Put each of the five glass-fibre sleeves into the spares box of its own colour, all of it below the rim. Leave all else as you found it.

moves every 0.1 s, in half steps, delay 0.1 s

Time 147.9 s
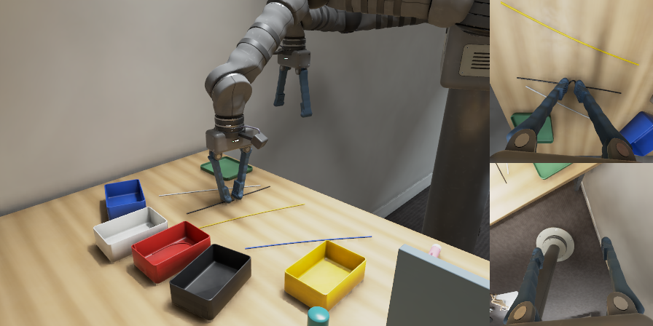C523 R534577518500600500454500589124e586517584 L491610448499600500416499445009e541496493

L504510502501500498495
L504498500
L504482500
L503458499
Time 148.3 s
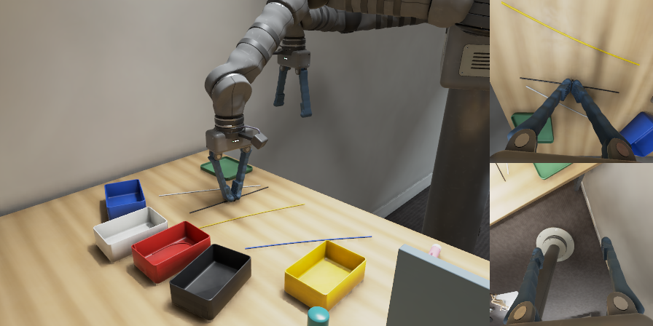C523 R534577518500600500454500589124e586517584 L491610448500600500416500445002e541496493

L500432500
L499414502
L500408500
L500412500
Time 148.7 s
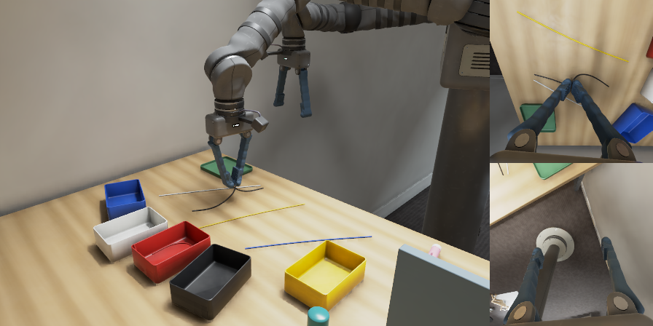C523 R534577518500600500454500589124e586517584 L491597448500600500416500445002e544487495

L500424500e516448502
L500450500
hold
hold
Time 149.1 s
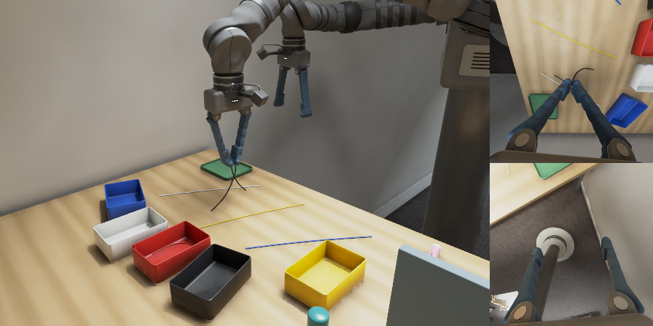C523 R534577518500600500454500589124e586517584 L491587448500600500416500445002e546481496

hold
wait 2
L499486491500502500500
L498472480500506500500
L494454461500510500500
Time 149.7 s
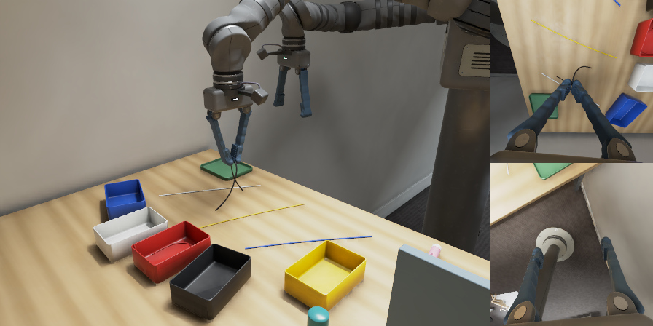C523 R534577518500600500454500589124e586517584 L491587447500600500416500445002e546480495

L494444446500514500500
L490436423500520500500
L490434403500524500500e479464435
L487442383500526500500e470470419
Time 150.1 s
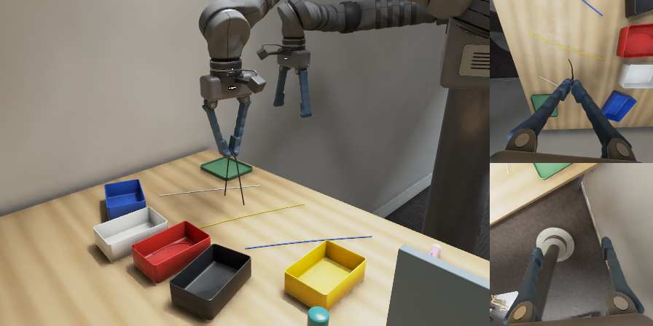C523 R534577518500600500454500589124e586517584 L490577437500600500412500453002e544474488

L485456371500524500500e465480406
L483472361500524500500e460494397
L483486355498524499500e461506389
L482492352498526499500
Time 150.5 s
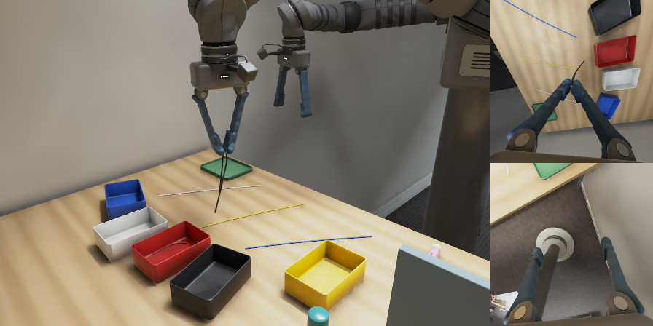C523 R534577518500600500454500589124e586517584 L488570416500600500406500466002e538472471

L483494351498526499500
L483494351499526502500
L484496353499524502500
L485496367499522502500e489522379
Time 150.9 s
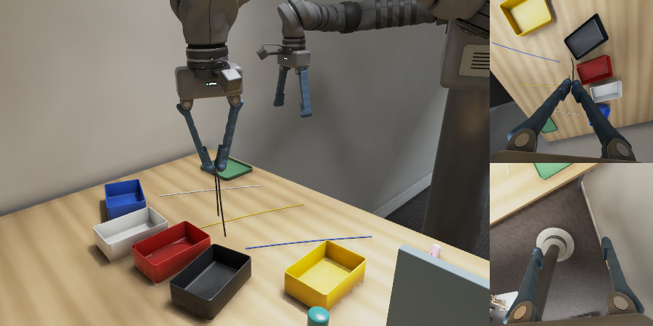C523 R534577518500600500454500589124e586517584 L486569395501600500402501479002e534475456

L486496384499520502500
L489496411499516502500
L492496434499512502500
L496498462
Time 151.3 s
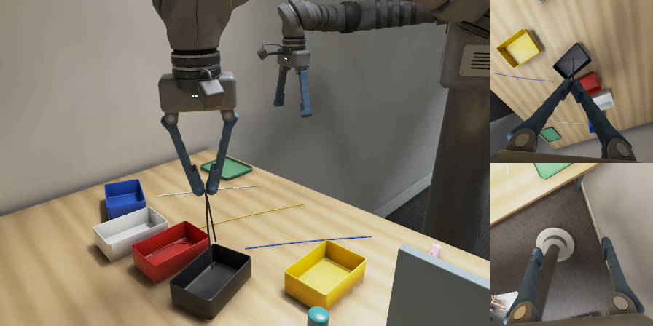C523 R534577518500600500454500589124e586517584 L484568374500600500400500491002e533479437

L498500480
hold
hold
L500500500
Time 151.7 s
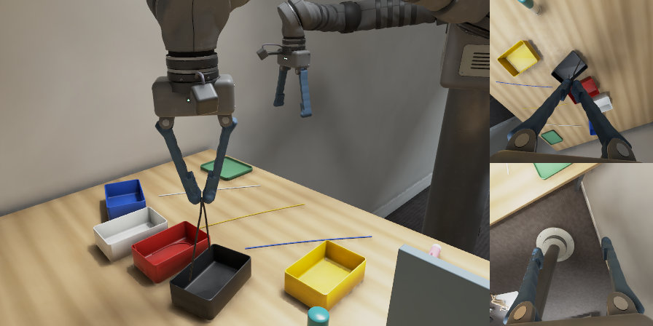C523 R534577518500600500454500589124e586517584 L483568369500600500400500494002e533480432

hold
hold
hold
hold
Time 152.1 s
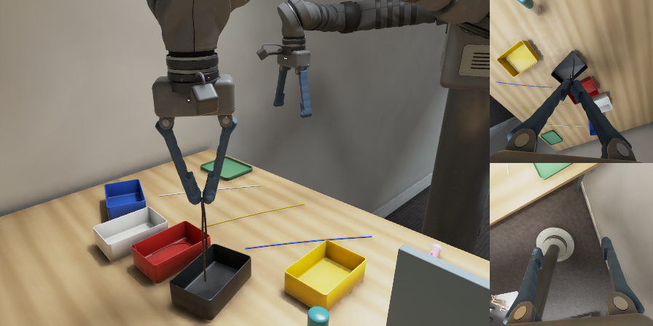C523 R534577518500600500454500589124e586517584 L483568369500600500400500494002e533480433

hold
L497530497
L493556491
L485572474
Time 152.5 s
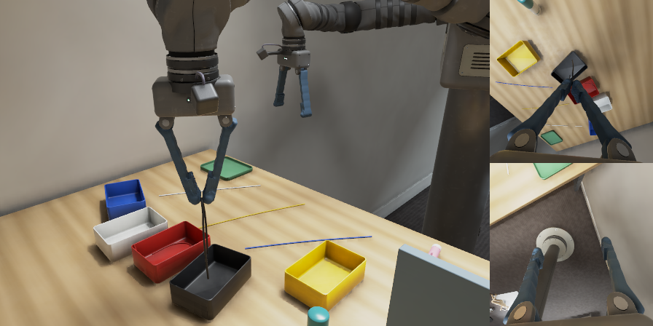C523 R534577518500600500454500589124e586517584 L483568369500600500400500494002e533481432

L475568460
L472562458
L478564465
L491576490e499552476
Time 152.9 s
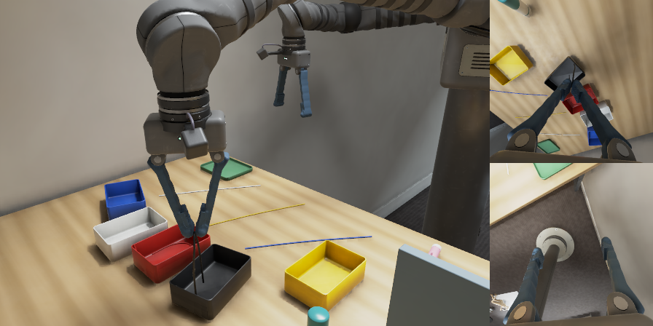C523 R534577518500600500454500589124e586517584 L480580364501600500400501494002e532492425

L508588512
L522594535
L532592550
L539582559
